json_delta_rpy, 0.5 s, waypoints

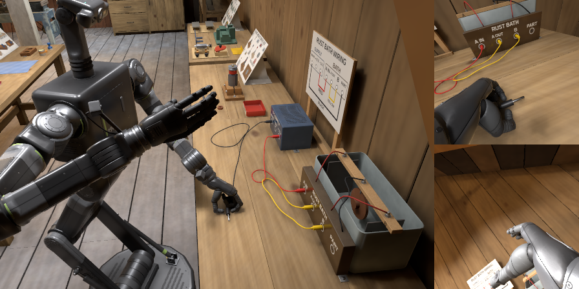R 402 -180 523, 25 96 9, 86 -26 43, 96, tips 15 -12 123, 21 106 124, 4 106 125, -13 107 122, -28 104 102. L 441 -9 -4, 14 -39 -91, -94 -34 0, 11, tips 18 -28 106, 17 -66 108, 6 -43 74, -10 -40 66, -21 -39 59. Base. Camera 649 -824 840, -23 80 -55, 97 26 -3

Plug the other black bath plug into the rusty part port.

{"right": {"position": {"x": 0.4, "y": 0.1, "z": -0.2}}, "left": {"position": {"x": -0.1, "y": 0.7, "z": -2.0}, "rotation": {"roll": 0.1, "pitch": 0.1, "yaw": 0.0}, "grip": 0.03, "thumb": {"thumb_x": -0.7, "thumb_y": -4.8, "thumb_z": -0.2}, "index": {"index_x": 0.8, "index_y": 9.1, "index_z": -0.1}, "middle": {"middle_x": -0.3, "middle_y": -0.6, "middle_z": 0.0}, "ring": {"ring_x": 0.0, "ring_y": 0.0, "ring_z": 0.1}, "little": {"little_x": 0.3, "little_y": -0.2, "little_z": 0.1}}, "base": {"forward": 0.1, "left": 0.0, "turn_left": 0.0}}
